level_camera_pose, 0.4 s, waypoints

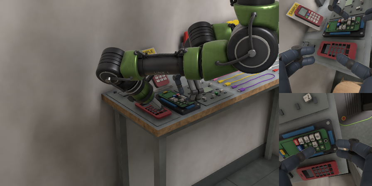R 144 494 1005, 0 100 0, 43 0 -90, 40, tips 0 -29 130, 12 28 131, -12 28 130. L 13 450 951, 19 52 84, 68 54 -49, 40, tips 0 29 130, 12 -28 131, -12 -28 131. Base. Camera 534, -1 42 91, 100 3 0
R536623501500600500543500410040t500500500i500500500m500500500 L503613488519552584568554451040t500500500i500500500m500500500 B500500500

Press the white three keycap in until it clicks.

R536624508503600494542494410040
